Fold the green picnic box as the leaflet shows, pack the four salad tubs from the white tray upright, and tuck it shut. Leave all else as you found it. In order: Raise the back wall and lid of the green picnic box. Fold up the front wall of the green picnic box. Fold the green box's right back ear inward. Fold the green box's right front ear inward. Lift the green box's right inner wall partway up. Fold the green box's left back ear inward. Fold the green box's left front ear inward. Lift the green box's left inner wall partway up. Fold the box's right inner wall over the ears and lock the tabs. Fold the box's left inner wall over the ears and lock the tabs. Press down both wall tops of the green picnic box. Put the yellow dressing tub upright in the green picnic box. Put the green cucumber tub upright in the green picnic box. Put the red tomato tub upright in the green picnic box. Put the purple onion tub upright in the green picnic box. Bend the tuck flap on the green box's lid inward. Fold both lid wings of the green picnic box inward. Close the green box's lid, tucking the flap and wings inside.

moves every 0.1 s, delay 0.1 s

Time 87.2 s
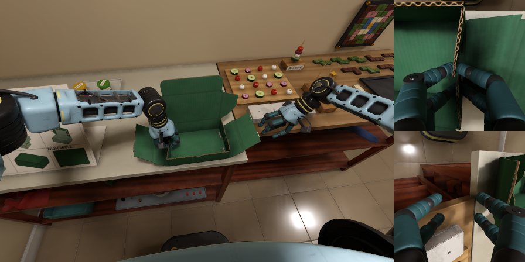C554 R576637349446584492417445488048t518467631i519532631m481532631r481468631e619563283 L478641336508600501401508485000t518501627i519488628m481494627r481506627e419554292 E493555

hold
hold
Lt500484490i500527484m500527481
hold
hold
R498499500
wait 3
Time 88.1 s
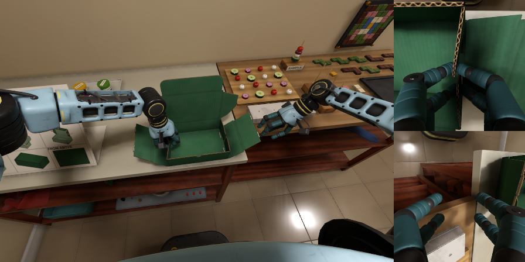C554 R576638349446584492417445488048t518467631i519532631m481532631r481468631e619564283 L478641336508600501401508485000t518501627i519488628m481494627r481506627e419554292 E493555

R496501499499500503500
R493502499499500507500
R487504498498500513500
R482505498498500518500
